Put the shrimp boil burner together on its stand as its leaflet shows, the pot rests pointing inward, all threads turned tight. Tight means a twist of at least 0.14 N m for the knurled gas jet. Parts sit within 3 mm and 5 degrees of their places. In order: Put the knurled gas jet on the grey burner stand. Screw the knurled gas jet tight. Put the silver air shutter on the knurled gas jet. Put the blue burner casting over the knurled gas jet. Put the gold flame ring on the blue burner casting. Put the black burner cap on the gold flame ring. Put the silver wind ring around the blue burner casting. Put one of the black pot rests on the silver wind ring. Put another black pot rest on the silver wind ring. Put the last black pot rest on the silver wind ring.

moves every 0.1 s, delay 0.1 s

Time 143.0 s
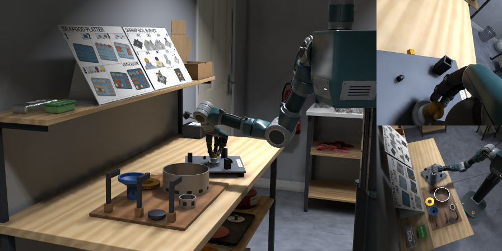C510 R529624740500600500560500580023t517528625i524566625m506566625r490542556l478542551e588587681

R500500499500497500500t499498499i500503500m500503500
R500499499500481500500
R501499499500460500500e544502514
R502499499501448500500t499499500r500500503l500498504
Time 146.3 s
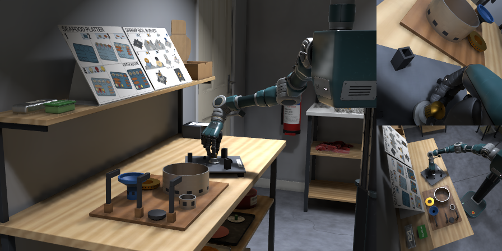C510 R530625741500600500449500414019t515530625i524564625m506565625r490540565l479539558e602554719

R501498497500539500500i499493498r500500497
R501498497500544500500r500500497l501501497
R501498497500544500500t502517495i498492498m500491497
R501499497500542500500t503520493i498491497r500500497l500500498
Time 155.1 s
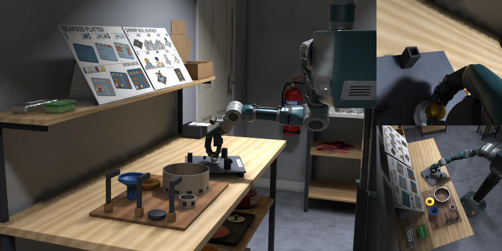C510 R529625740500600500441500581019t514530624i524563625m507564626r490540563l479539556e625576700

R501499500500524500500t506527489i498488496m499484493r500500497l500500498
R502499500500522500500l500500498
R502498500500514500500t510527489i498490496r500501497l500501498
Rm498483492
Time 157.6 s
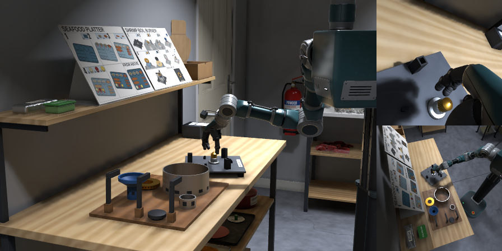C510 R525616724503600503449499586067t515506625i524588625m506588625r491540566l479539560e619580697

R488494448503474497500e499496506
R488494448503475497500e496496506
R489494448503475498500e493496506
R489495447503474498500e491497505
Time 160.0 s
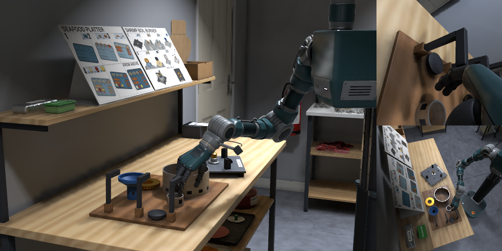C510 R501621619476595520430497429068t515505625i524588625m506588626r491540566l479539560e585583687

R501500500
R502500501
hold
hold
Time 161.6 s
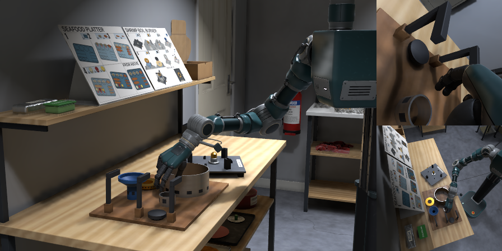C510 R485621626472594518439497421068t515505625i524588625m506588626r491540566l479539560e575577689

hold
R501508499
R500517498
R501519498
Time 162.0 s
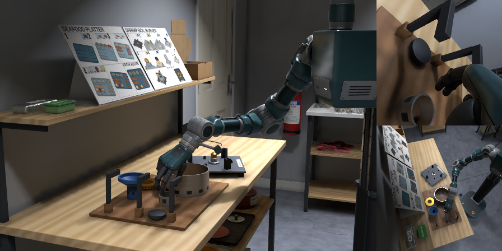C510 R485624626472594519439497421068t515505625i524588625m506588626r491540566l479539560e576577689

R501516498
R501513499501500500500
R501511499
R501506499500500500500
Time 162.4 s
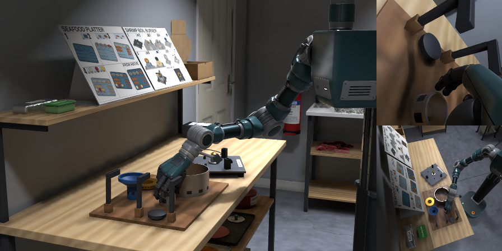C510 R484631626472594519439498421068t515505625i524588625m506588626r491540566l479539560e576579687

hold
hold
Rt500503500i500498500m500497500
Rt500508500i500492500m500492500
Rt500512500i500488500m500488500
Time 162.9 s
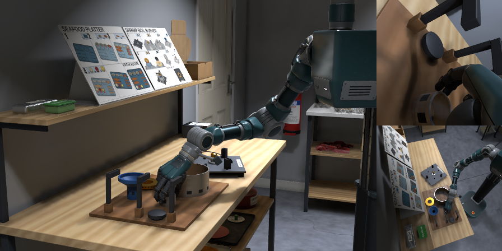C510 R484632626472594519439498421066t515507625i524587625m506587626r491540566l479539560e577580686

Rt500511500i500489500m500489500
Rt500503500i500499500m500498500
Rt501509499i499498500m500498499r499500498l500500498
Rt501516498i499495499m500495498r500500497l501500497
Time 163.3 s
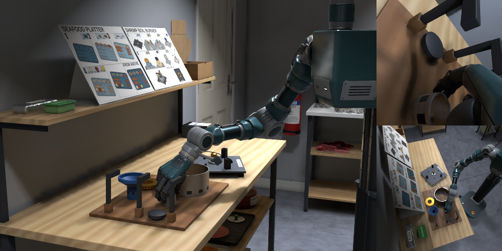C510 R484632626472594519439498421052t515513625i524580626m507579626r490540566l479539560e577580686

Rt501516498i499493499m500493498
Rt501518497i499490499m500490498r500500497l501501497
Rr500500497
R501498499l500500498
R502492499r500500497l500500498
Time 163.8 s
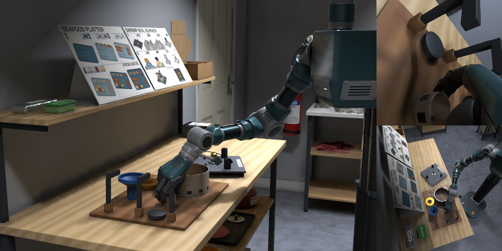C510 R484632626472594519439498421049t515515624i524579626m507579625r490540561l479540556e577580686

R501484499
R501482500r500501497l500501498
R501483500
R501490499
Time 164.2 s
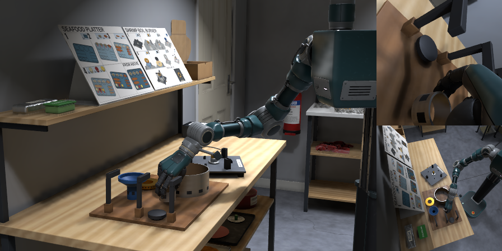C510 R484627626472594519439498421049t515515624i524579626m507579625r490540558l479540553e576578687

Rr499501499l500501498
hold
R501499499
R502496499t500518497r500501499
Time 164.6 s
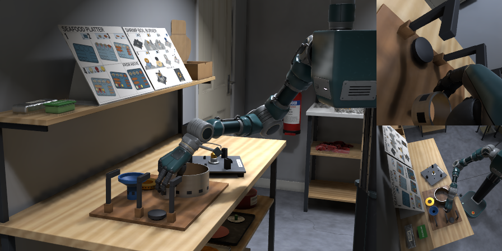C510 R484625626472594519439498421049t515515624i524579626m507579625r490542557l478541551e576578688

R502485501
R503473504
R506463512
R510459521
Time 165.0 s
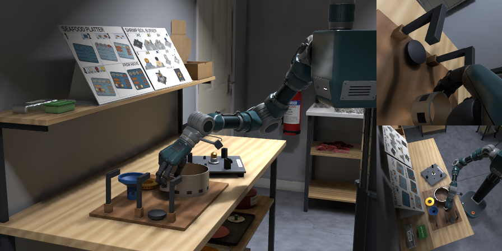C510 R485617628472594519439497421049t515515624i524579626m507579625r490542556l478541551e575576690

R514462531500501499500
R517469538
R519478543500501499500
R520484545500502500500
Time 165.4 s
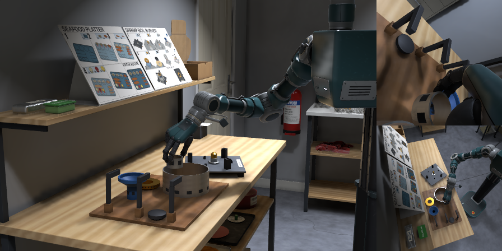C510 R491602642472594519438497421049t515515624i524579626m507579625r490542556l478541551e579567703

R520489546
R520493547500501499500
R520497547500501499500
R520499548
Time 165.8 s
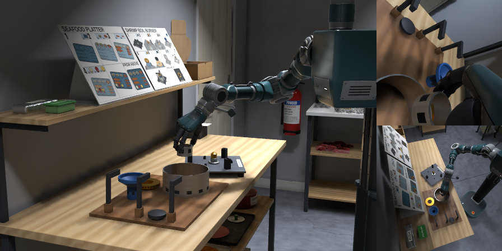C510 R499598664473594519436497423049t515515624i524579626m507579625r490542556l478541551e592552719

R520501548500502500500
R520502546
R518504540500501499500
R515504535
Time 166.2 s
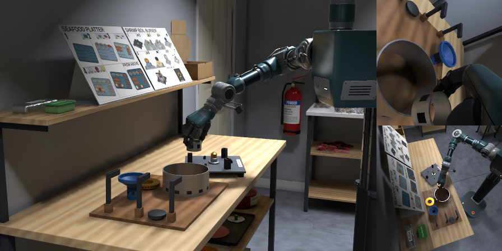C510 R508599685473594519435497424049t515515624i524579626m507579625r490542556l478541551e601524729

R514504533500501499500
R513503531501502500500
R512504528501502500500
R512504525500501500500
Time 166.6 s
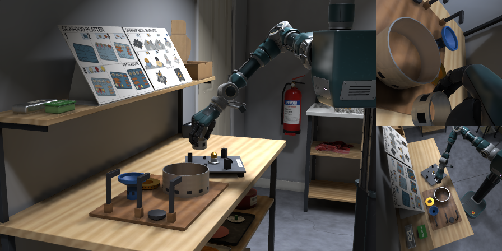C510 R513601700474594521434498425049t515515624i524579626m507579625r490542556l478541551e597500728

R512505525500501500500
R513507529
R514508531500501500500
R516509536
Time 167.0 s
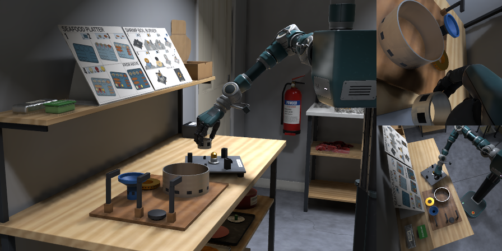C510 R518604712475595521433498426049t515515624i524579626m507579625r490542556l478541551e605503729

R518511542500501500500
R517511541
R515510535500501500500
R513510530
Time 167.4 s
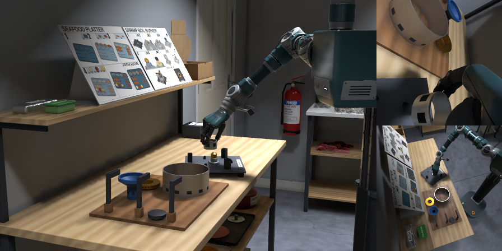C510 R525609730475595520432497427049t515515624i524579626m507579625r490542556l478541551e610506730

R511511524501501500500
R509511519
R505507510
R502502503
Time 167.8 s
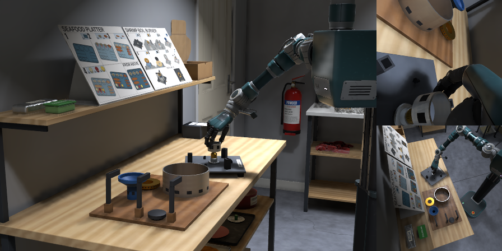C510 R529613740475595521431498428049t515515624i524579626m507579625r490542556l478541551e613512730

R501499499
hold
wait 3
R500497498499500500500
hold
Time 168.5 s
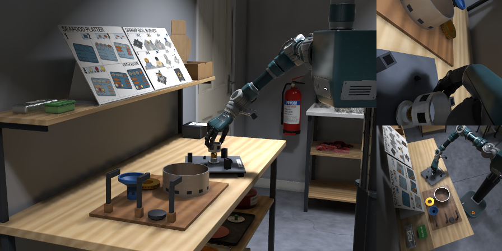C510 R529614741475595521431498428049t515515624i524579626m507579625r490542556l478541551e614513730

hold
hold
R501506500
R500513501
R499516500501500501500
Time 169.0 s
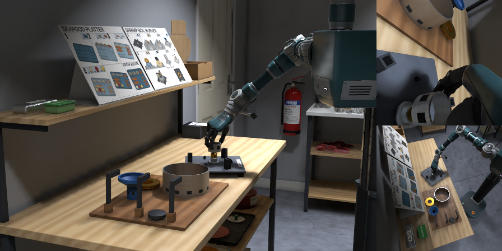C510 R530615741476595520431498428049t515515624i524579626m507579625r490542556l478541551e613514730

R501512498
R502505497
hold
hold
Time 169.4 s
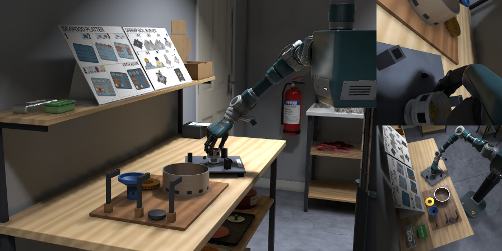C510 R529620741475594521431498428049t515515624i524579626m507579625r490542556l478541551e612519730

R501497499
hold
R501492499
R501483498
R502477498
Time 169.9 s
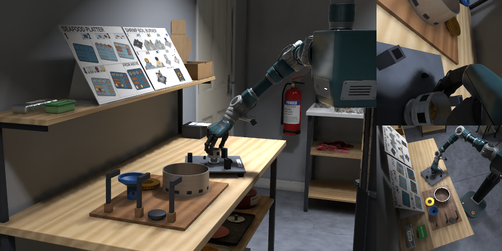C510 R529619741475594521431498428049t515515624i524579626m507579625r490542556l478541551e613519730

R502474498t502517497i500491499m499490498r500501500
R501474499
R501476499
R500483499
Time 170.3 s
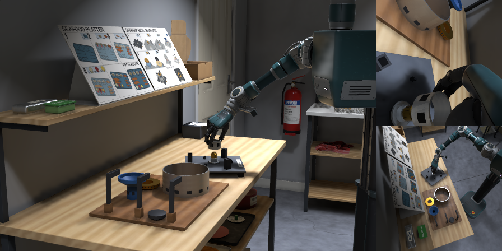C510 R529609741475594521431498428049t515515624i524579626m506579625r490543556l478541551e620516729

R500491499
hold
hold
hold
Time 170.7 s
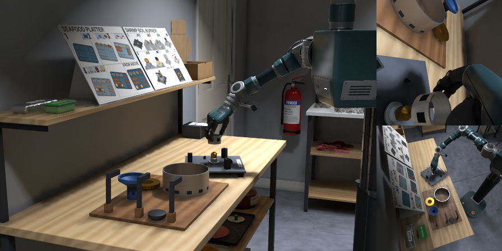C510 R529605741475595521431498428049t516515624i524579626m506579625r490543556l478541551e622515729

Re502505499
R501499498e503510499
Re506512498
Rt500518497m500491498e506513498
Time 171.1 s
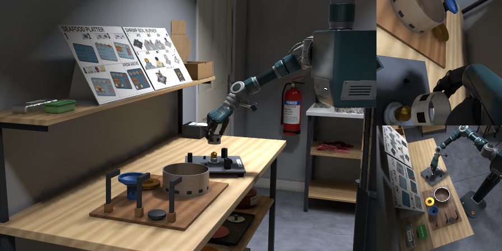C510 R529605741475595521431498428049t516515624i524579626m506579625r490543556l478541551e623517729

Re505515498
Re506517497
Re507518496
Re505519496
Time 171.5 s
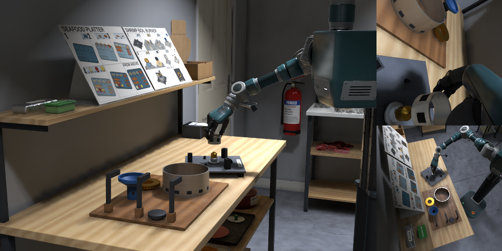C510 R529605741475594521431498428049t515515624i524579626m506579625r490543556l478541551e626523728

Re506520495
Re505523494
R500498498e503523494
Re502524493
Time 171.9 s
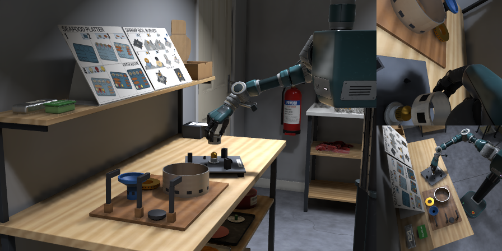C510 R529605741475595521431498428049t515515624i524579626m506579625r490543556l478541551e629532726

R500504499e500522493
R500513499e496518495
R500520500e495525492
R500523500501500500500e495544482
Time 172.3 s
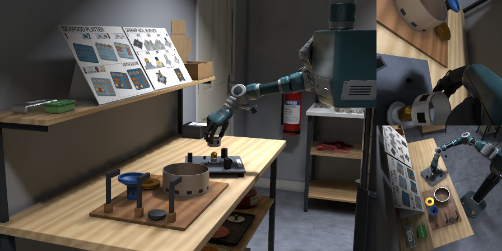C510 R529609741475595521431498428049t515515624i524579626m506579625r490543556l478541551e629540723

R500525499e492553475
R500525498e489547475
R500523498e488534481
R500520498e490524485
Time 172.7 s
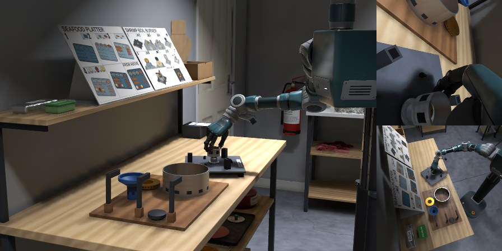C510 R529620741475595521431498428049t515515624i524579626m506579625r490543556l478541551e627560714

R501516499e491517489
R501511499e493511492
R501507499e494507495
hold
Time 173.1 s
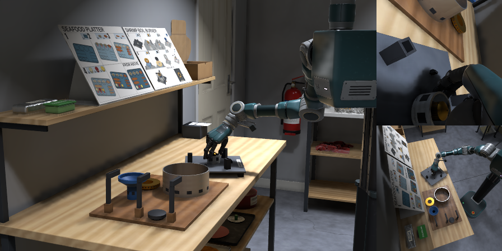C510 R529627741476595521431498428049t515515624i524579626m506579625r490543556l478541551e624568709

hold
Rt500514498i499493499m500493499
Rt500505500i500497500m500497500
R500499500500499500500t500499500i500501500m500501500
Rt500499500i500501500m500501500
R500499499t500499500i500502500m500502500
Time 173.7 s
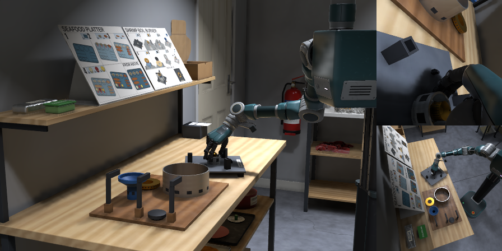C510 R529628741475595521431498428051t515513625i524580626m506579626r490543556l478541551e623568708

Rt500498500i500502500m500502500
Rt500495500i500505500m500505500r500499501l500500501
Rt500492500i500507500m500507500r500498503l500499503
R501499499500499500500t500494500r500499503l501497504
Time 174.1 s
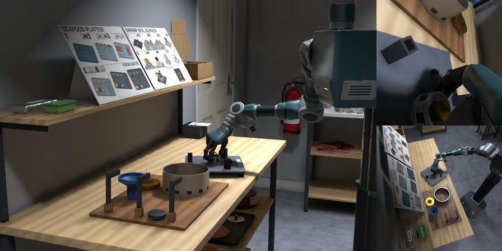C510 R529627741475595521431498427059t515510624i524584626m506583626r490543557l478541551e623568708

Rt500497500i499503500r500498506l501498505
Rr500499505l500499503
Rr500500504l500500502
Rr500500502l500500502
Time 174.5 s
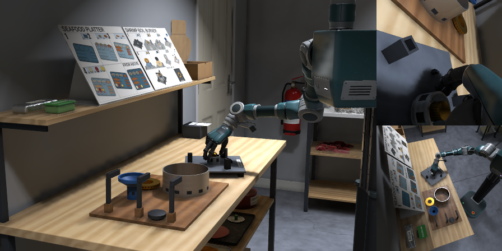C510 R529627741475595521432498427068t515505624i524588626m506588626r490540563l478539556e623568708

R501495499r500500502
R501487499l501500502
R501482499r500500502
R501483498l500500501
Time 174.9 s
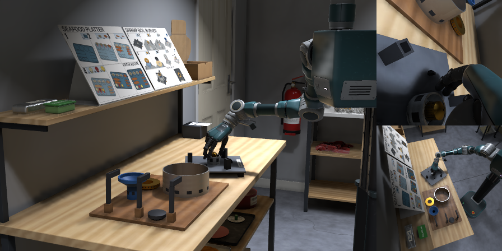C510 R529624741475595521432498427068t515505624i523588626m506588626r490541565l479539559e624567709

R500487498l500500501
R500494499
hold
hold
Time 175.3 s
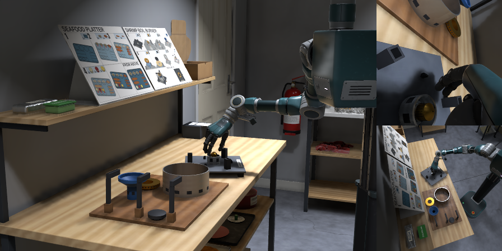C510 R529620741475595521432498427068t515505624i523588626m506588626r490541566l479539560e625565710

hold
Re500497503
Re502489508
R501499499e503484511
Re501489507
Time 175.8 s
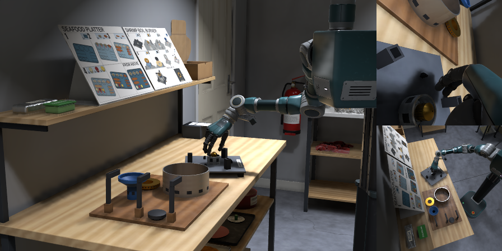C510 R529620741475595521432498427068t515505624i523588626m506588626r490541566l479539560e625563712

hold
hold
R500498497
R495491491
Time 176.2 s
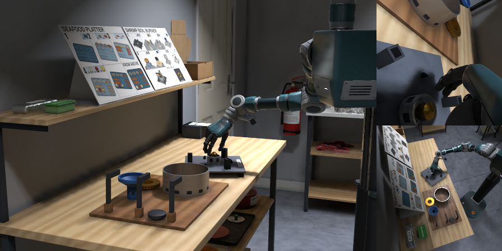C510 R529620741475595521432498427068t515505624i523588626m506588626r490541566l479539560e626560714

R488484483500500499500t500497500i500503500m500504500e494502500
R479483471499499498500t500491500i500509500m500509500e484520489
R472485462498499498500t500486500i500514500m500514500e472537476
R470488460498499499500t500486498m500515499e464542468
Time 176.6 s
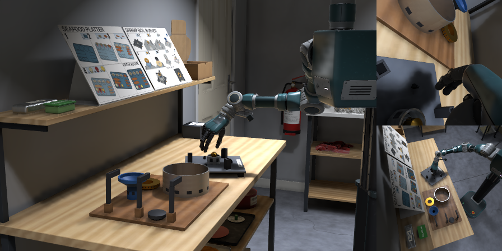C510 R524615734476595520432498426075t515502625i523592626m506592626r490541566l479539560e624564712

R480492472499499499500i500508498e473528476
R493497488e487510491
Rm500501500
R502499500t500499500
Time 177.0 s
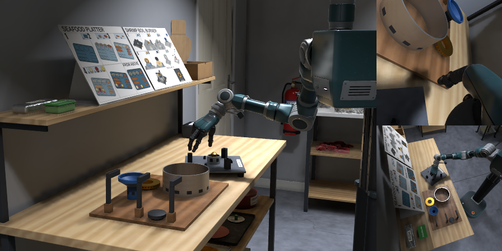C510 R515612723478596518433498426096t515489623i523602626m507606625r490541566l479539560e613576702

hold
hold
hold
hold
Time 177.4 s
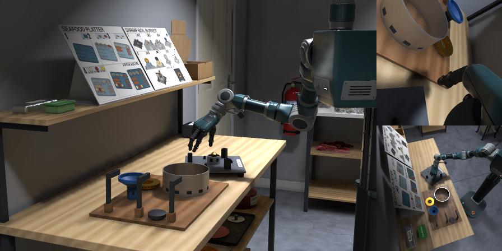C510 R515612723478596518433498426096t515487623i523601626m507606625r490541566l479539560e613575702

R502499501
R505498504
R509496508501500500500e507492508
R513493512501500499500e511486513
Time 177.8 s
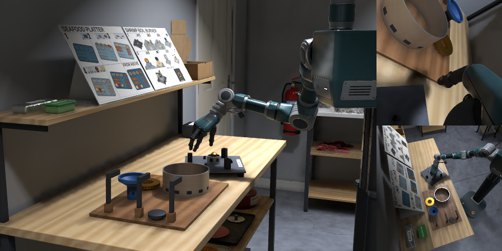C510 R516611724478596518433498426096t515488623i523601626m507606625r490541566l479539560e614575703

R516489517502500499500e513482517
R517486519502500499500e514477519
R517483519502499499500e514472521
R516479519502499498500e513467522
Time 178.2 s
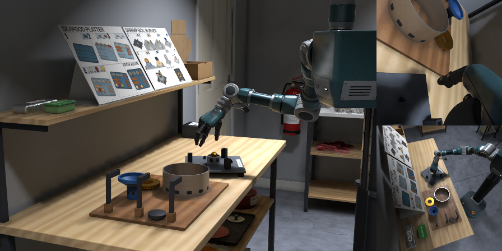C510 R523606732479596520433501426096t515488623i523601626m507606625r490541566l479539560e620568709

R513476516502498498500e511463523
R509473513503497498500e507459523
R504472507502495498500e502456522
R498472501501494498500e496453521
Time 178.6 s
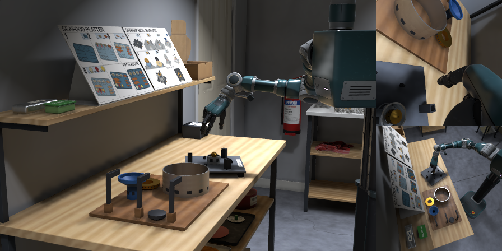C510 R527596739481595523436506423096t515488623i523601626m507606625r490541566l479539560e625552719

R492474494500493497500e489453519
R487477486499493497500e483456516
R483482478498492497500e479460512
R481487470497492496500e474464509
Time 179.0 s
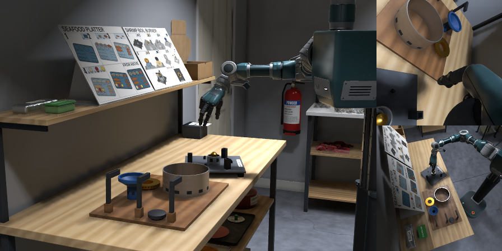C510 R523585736482596520445507417096t515488623i523601626m507606625r490541566l479539560e622532727

R480492465495492496500e469467507
R481498461494491496500e466474504
R482503458493492495500e466481501
R485505457493493495500
